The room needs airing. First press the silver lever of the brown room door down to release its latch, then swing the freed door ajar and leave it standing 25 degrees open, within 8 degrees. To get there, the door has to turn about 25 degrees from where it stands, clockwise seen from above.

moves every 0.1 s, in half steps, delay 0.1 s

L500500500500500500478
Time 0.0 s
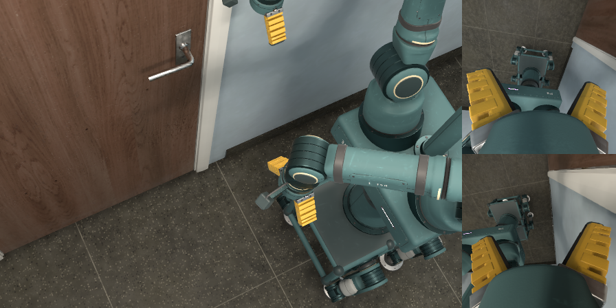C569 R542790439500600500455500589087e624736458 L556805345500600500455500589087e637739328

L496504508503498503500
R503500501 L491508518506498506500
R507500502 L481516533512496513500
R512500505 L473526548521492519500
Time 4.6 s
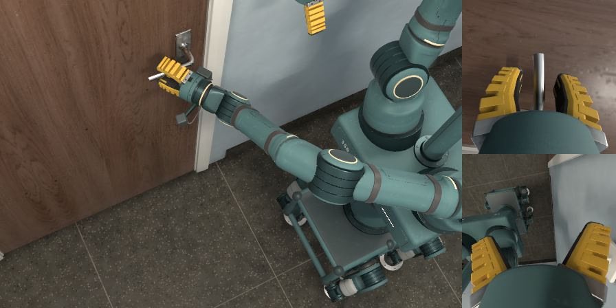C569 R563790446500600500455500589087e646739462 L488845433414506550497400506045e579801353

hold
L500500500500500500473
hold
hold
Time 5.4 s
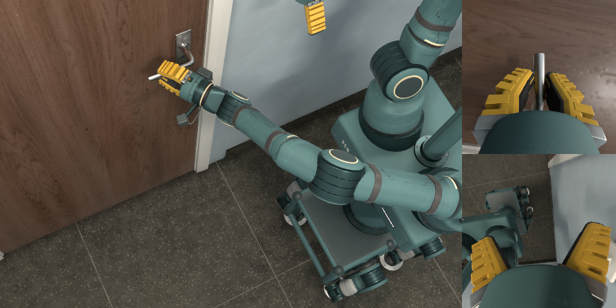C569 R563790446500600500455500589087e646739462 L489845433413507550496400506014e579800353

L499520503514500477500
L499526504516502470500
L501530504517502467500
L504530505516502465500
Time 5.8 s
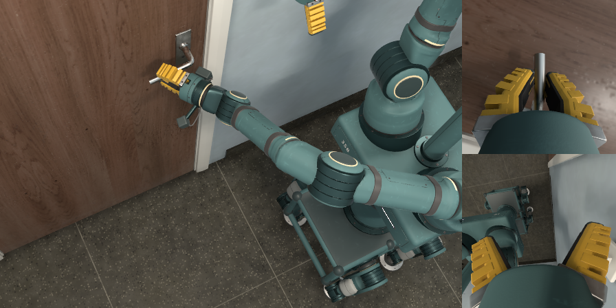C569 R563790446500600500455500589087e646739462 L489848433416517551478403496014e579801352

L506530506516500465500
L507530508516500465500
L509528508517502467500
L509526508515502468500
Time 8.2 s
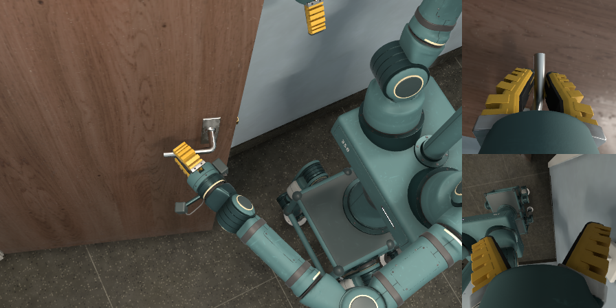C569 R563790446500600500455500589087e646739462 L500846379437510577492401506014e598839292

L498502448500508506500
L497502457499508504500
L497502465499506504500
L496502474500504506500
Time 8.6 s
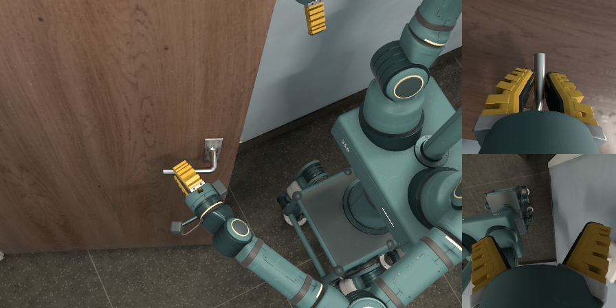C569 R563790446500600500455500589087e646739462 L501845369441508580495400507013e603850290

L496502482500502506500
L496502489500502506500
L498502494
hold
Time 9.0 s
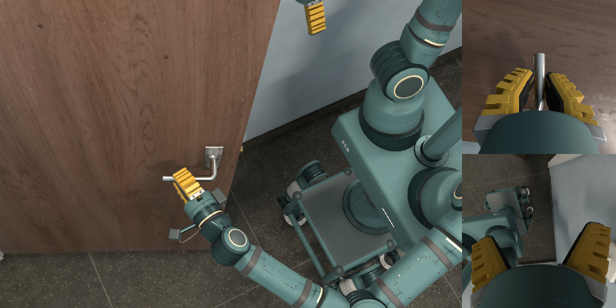C569 R563790446500600500455500589087e646739462 L500845365443507582498400507014e604853290

hold
L498502501499500503526
hold
hold
hold
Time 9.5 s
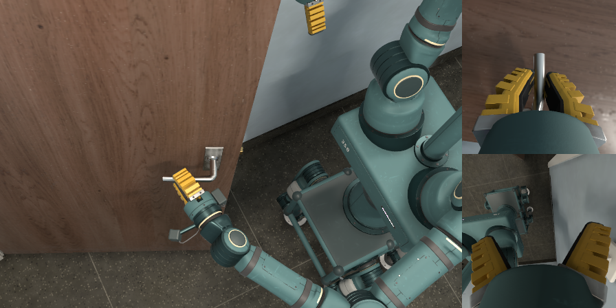C569 R563790446500600500455500589087e646739462 L500845365443507582498400507019e605853290

hold
hold
L502500499500500500540
L508498491500500500540
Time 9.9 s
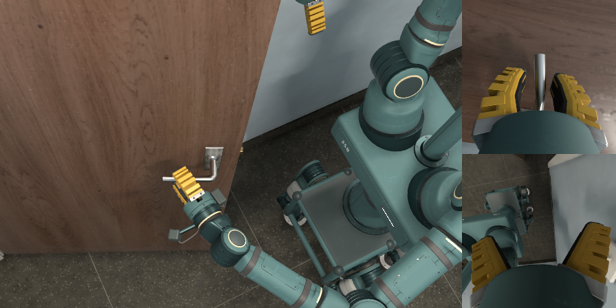C569 R563790446500600500455500589087e646739462 L500845365443506582499400507037e604854291

L516498478500500500533
L532498462e533510471
L547496449e548514460
L558496444
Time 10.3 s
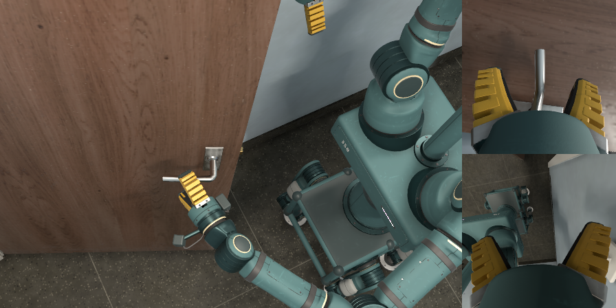C569 R563790446500600500455500589087e646739462 L504845361443507582499400507078e608855287

L565496446
L566496450
L559496456
L546498466
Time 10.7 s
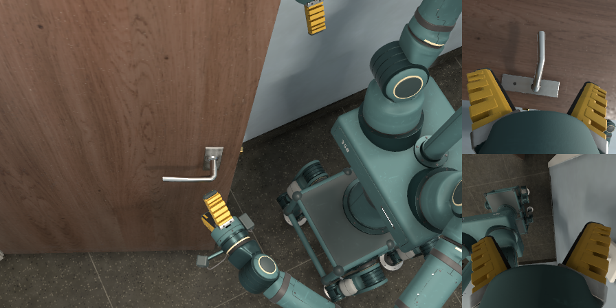C569 R563790446500600500455500589087e646739462 L517844349442507581499400507087e622856276

L528500476
L512500490
L503500497
L500500500
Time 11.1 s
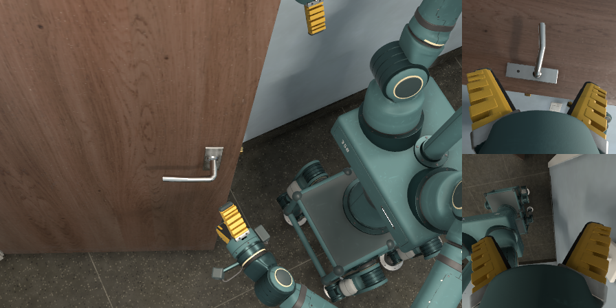C569 R563790446500600500455500589087e646739462 L524843344442507582499400507087e629856272

hold
hold
hold
L500500500
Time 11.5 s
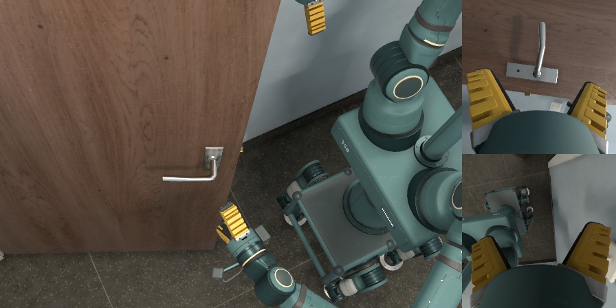C569 R563790446500600500455500589087e646739462 L524843344443507582499400507087e629856272

hold
hold
hold
hold
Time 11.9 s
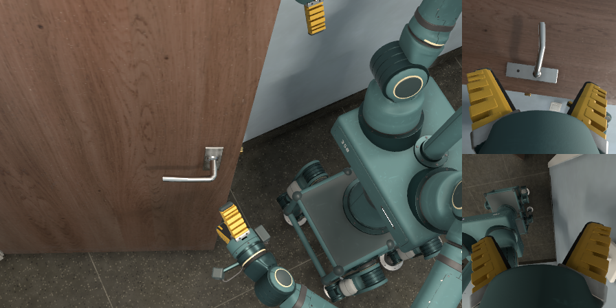C569 R563790446500600500455500589087e646739462 L524843344443506582499400507087e629856272

done
